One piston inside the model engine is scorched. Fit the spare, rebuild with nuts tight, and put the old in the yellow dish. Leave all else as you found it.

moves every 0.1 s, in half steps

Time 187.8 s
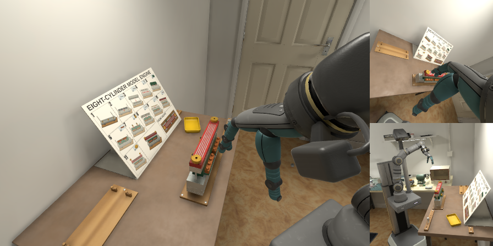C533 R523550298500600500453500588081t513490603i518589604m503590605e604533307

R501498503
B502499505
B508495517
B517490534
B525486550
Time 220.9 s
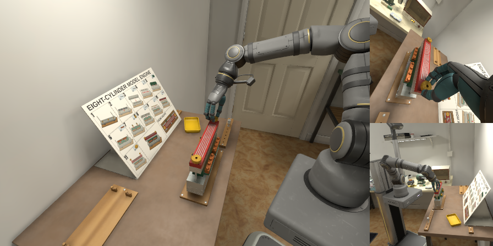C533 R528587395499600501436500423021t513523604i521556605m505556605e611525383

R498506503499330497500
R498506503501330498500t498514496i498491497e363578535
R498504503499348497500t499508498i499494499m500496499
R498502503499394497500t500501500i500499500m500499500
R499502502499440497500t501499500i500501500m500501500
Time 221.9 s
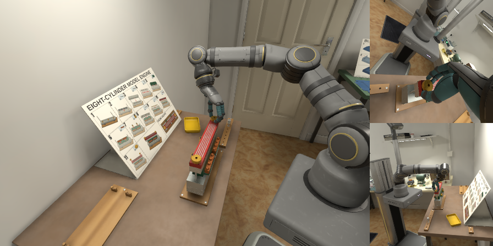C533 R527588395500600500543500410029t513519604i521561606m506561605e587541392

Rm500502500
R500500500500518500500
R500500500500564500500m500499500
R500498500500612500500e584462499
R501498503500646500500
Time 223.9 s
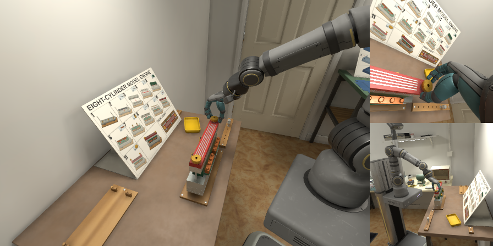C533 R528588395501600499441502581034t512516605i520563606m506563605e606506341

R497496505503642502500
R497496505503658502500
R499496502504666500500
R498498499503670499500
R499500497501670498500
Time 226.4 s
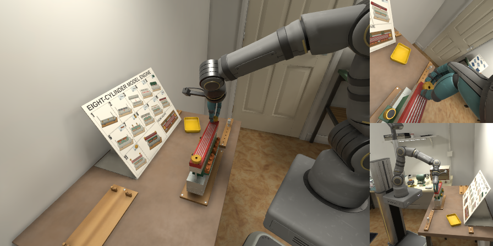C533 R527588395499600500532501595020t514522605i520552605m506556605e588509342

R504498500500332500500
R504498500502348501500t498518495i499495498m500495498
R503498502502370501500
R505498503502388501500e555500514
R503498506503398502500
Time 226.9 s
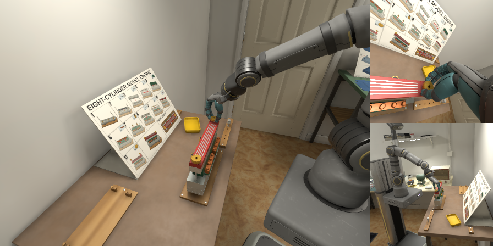C533 R527588394501600499441502580020t514522605i521554605m506557605e606506341

R503498506502402504500t497517495i498492498m499493498
R502498508502404504500
R501498510501402503500
R499496509501392503500e526520590
R499496509501378503500
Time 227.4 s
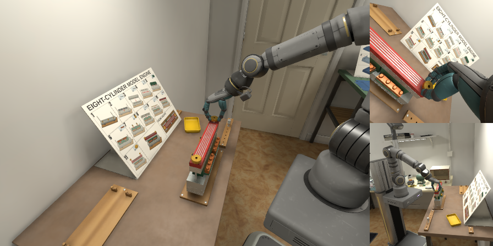C533 R527588394501600500404501528020t514523605i520554606m505557605e611508350

R499498509500362504500t496516495m500493497
R499502509499348502500
R499506509499338502500
R498508508500332500500e441608651
R498510508500330500500t496515495i499492498m500495498e407606622
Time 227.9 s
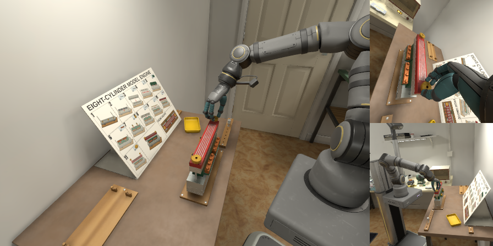C533 R528586394500600500416500445020t513522605i520554606m505556604e614522380

R498512508500330500500t496510497i499495498m500498499e382600590
R499514506499330497500t502502500i499496499e369592560
R499514506499330497500t503503500e364580534
R498508503499362497500e389556511
R498496503499420497500t502504499i499493498e433528500
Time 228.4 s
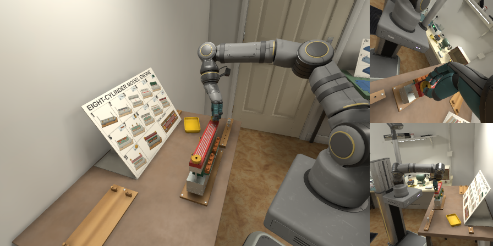C533 R527586395499600501521501402015t512528603i521556606m505556604e592538392

R498492503498470499500t502505499i499492498m500497500
R501490503
Rt501503499i499495499
R499498502t500494501i500501500m500497500
Rt499493502
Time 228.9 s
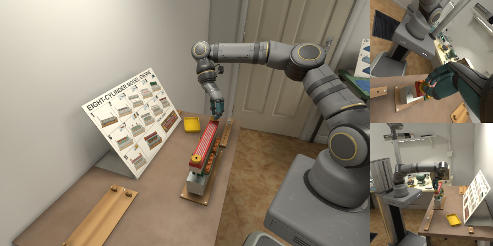C533 R528585395500600500534500406011t513531603i520552605m505556605e589539391

Ri500502500m500497500
Rm500496499
Rm500495499
hold
Rt500494500i500505500m500506500
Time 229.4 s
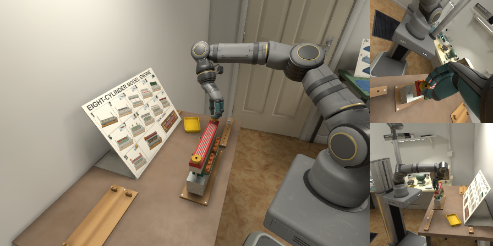C533 R527585395500600500534500406016t512525605i520554605m505552605e589539391

Rt500489500i500511500m500513500
Rt500488500i500511500m500513500
hold
Rm500504500
hold
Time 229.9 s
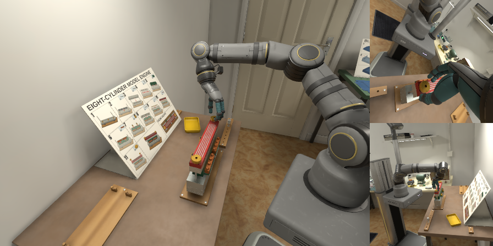C533 R527585395500600500534500406042t512512605i520566605m505567605e589539391

hold
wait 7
R502496501500534500500t500501500m500499500
R502494501500570500500t500502500m500500501
R502492501500606500500t500501500i500499500m500499500e582458490
R502492501500626500500e598442476
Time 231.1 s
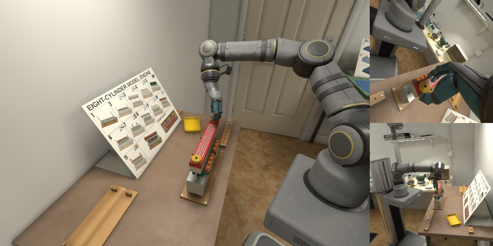C533 R527584395500600501508501400040t512513605i520566605m505566606e595536391

R500492500498636499500e604430457
R500494500497642501500e602422437
R500496500497644501500
R500498500499644502500m500499500
R502498501499644502500
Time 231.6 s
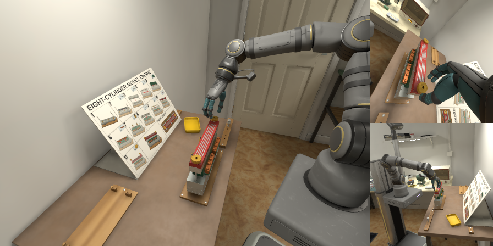C533 R527583395500600500420501441040t512513605i520565605m505565605e613522379

R502498501499644502500
R501502503499644502500
R502506504500640500500e484444354
R502512504498630499500
R502510504498620499500
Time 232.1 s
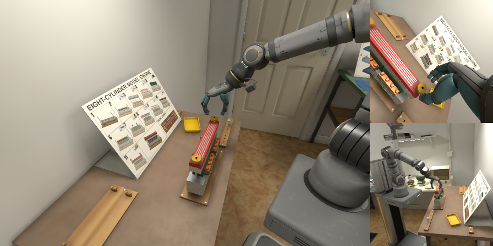C533 R528583395501600500404501529039t512513605i520565605m505565605e614508351

R499504502499612502500t500501500
R498502499499610502500
R496500500501612503500e462496454
R497498501502620501500
R498498503502630501500
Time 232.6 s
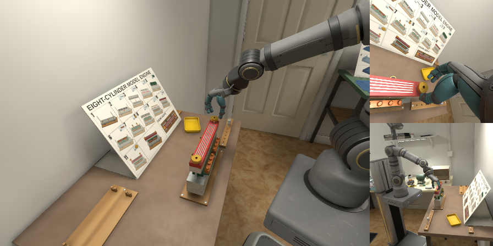C533 R528583395501600498449502586039t512514605i520565605m505565605e608506339

R498496503503638502500
R497494505503642502500i500499500
R498496503504644500500
R497498501503644499500
R499512497501618498500
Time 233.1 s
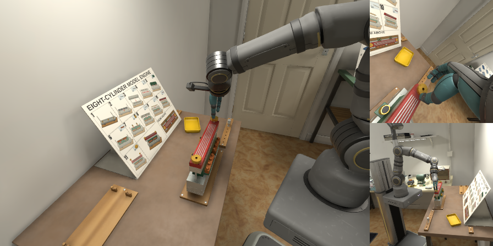C533 R527583395499600500539501592038t512514605i520565605m505565605e591508343

R499530497501582498500t500501500i500499500m500499500
R501534498501554498500t500507500i500493500m500493500
R500524500501540498500t500508500i500491500m500491500
R500512500500530500500t500506499i499498499m500498499
Rt500501500i500498500m500498500
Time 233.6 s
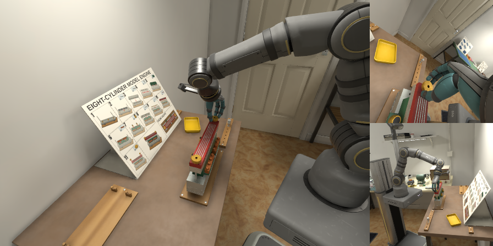C533 R527587395500600500568500574025t513520604i520558605m505558605e580513346

hold
Rt501507499i500496500m500496500
Rt501514497i499493499m500493498
Rt502517495i499492498m500492497
hold
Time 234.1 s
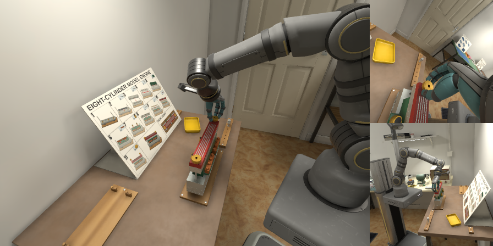C533 R527588395500600500570500571021t513523604i520555605m506557605e579513346

R501500503500466500500t501517495i499492498m499490497
R502498504500420500500
R502498504500376500500
R503498502500352500500
R502500501500342500500
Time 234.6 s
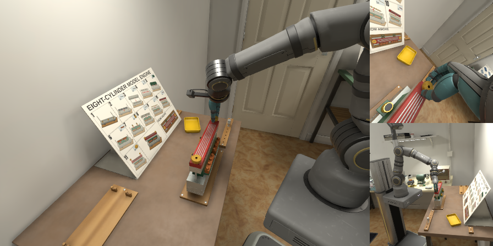C533 R527588395500600499527501596021t513522604i520554605m505556605e590509343

R502500501500340500500
R502500501502354501500
R503498502502376501500
R502498504502394504500
R501498505501406503500
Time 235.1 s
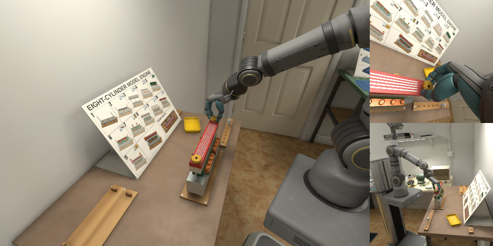C533 R527588394501600499434502575020t514522604i520555605m505556605e605506339

R501500505501412503500
R501500505501414503500t499517495
R501500505501414503500
R501500505501408503500
R500500504501394503500
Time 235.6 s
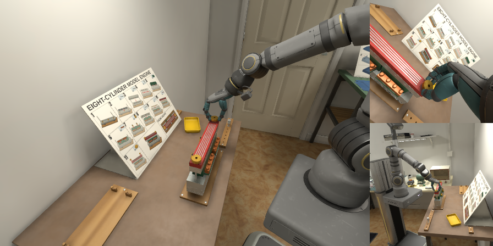C533 R528588394502600499404502527020t514523604i521556605m505556605e606507343

R497498505501378503500e388514508
R497496505500362504500
R496496507500350504500
R497498505500342504500
R497498505498346503500
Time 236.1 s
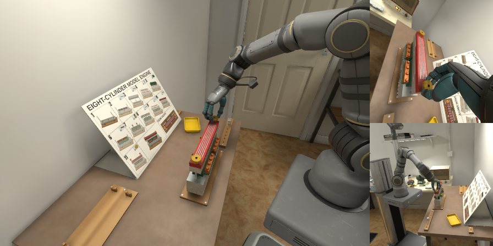C533 R528588395501600502421502439020t513523604i521556605m505557605e582512347

R498490503496390502500t498515495i498491497
R498480503495446501500
R498478503496486502500
hold
Rt502516495i499493498
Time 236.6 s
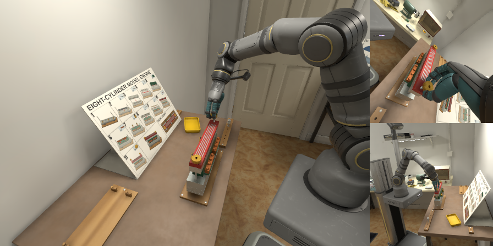C533 R527585395500600500445500417020t510522604i520554605m505557605e574517352

hold
hold
R502498520
R504500544500498500500
R505504577501494498500t503516495e459542550
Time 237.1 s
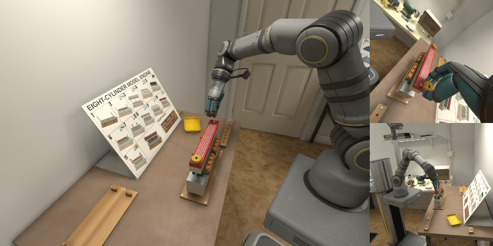C533 R528585398500600500445500417020t510523604i520554605m505557605e573517353

R507514602501492498500e454560570
R506542604500490500500e453572579
R506576592500490500500
R504608565500490500500
R503626541500490500500
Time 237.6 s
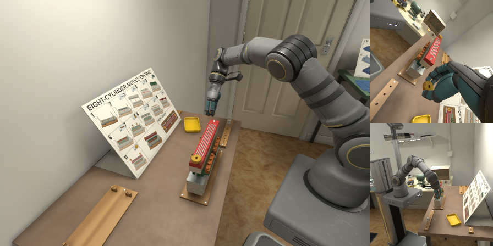C533 R529596415501600500450500413020t511523604i520554605m505557605e565530367

R504636525500492500500t503516495i498493498m501490496
R503638515502492501500e474564533
R503630511502492501500e476564530
R502614508e479560525
R501590505
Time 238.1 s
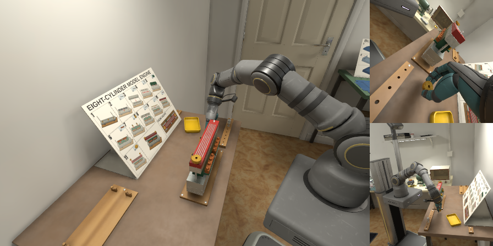C533 R529619418500600500455500411021t512522604i520554605m506556605e561543374

R501564503
R502538501
hold
hold
hold
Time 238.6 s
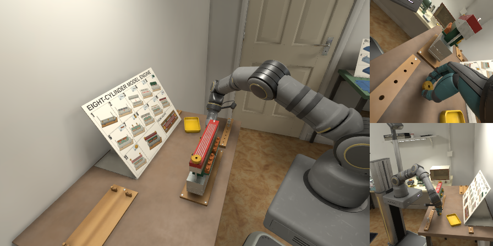C533 R529628418500600500455500411021t512522604i520554605m506556605e559547376

hold
hold
hold
Rt501509498i499497499m499495498
Rt499500500i500499500m500499500
Rt500499500i500501500m500501500
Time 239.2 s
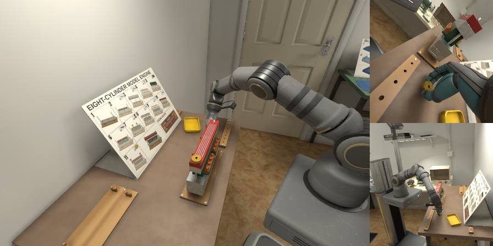C533 R529628418500600500455500411023t512520604i520555605m506557605e559547376

Rt500499500i500502500m501502500
Rt500499500i500502500m500502500
Rt500498500i500503500m500503500
Rt500492500i500508500m500507500
Rt501494500
